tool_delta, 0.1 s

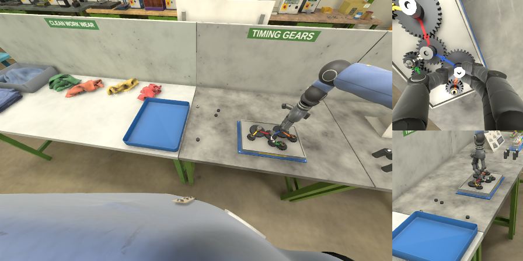R 533 639 480, 2 100 2, 64 -2 77, 14, tips 0 -18 176, 15 17 177, -15 19 177. Base. Camera 716, 0 81 59, 100 1 0

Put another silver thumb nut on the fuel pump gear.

R500500500500500500488t500500500m500500500 B500500500
